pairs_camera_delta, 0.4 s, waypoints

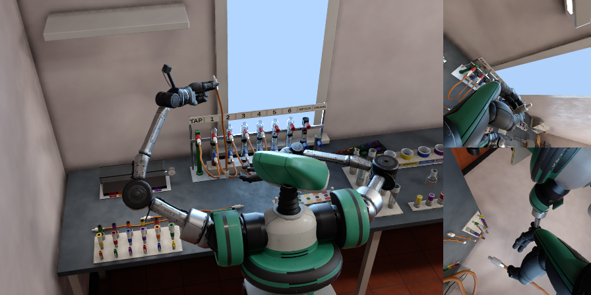R 86 93 1916, -95 0 32, -26 58 -77, 37, tips 15 21 124, 24 73 125, 6 73 125, -10 40 66, -21 40 60. L -28 -226 1777, 94 -25 24, 26 4 -96, 10, tips 15 -33 124, 24 -58 125, 6 -59 125, -10 -43 56, -22 -42 51. Base. Camera 1520, -2 -79 -62

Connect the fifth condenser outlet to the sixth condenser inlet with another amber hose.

R: position x=-59 y=+4 z=+34 rotation rx=-1.3 ry=+1.3 rz=-0.7 grip=+1 thumb thumb_x=+0 thumb_y=+0 thumb_z=+0 ring ring_x=+0 ring_y=+0 ring_z=+0 little little_x=+0 little_y=+0 little_z=+0 | L: position x=+0 y=+0 z=+0 grip=-10 thumb thumb_x=+3 thumb_y=-15 thumb_z=-5 index index_x=-1 index_y=+7 index_z=-2 middle middle_x=+0 middle_y=+8 middle_z=-3 ring ring_x=+0 ring_y=+0 ring_z=+0 little little_x=+0 little_y=+0 little_z=+0 | base forward=+0 left=+0 turn_left=+0.0
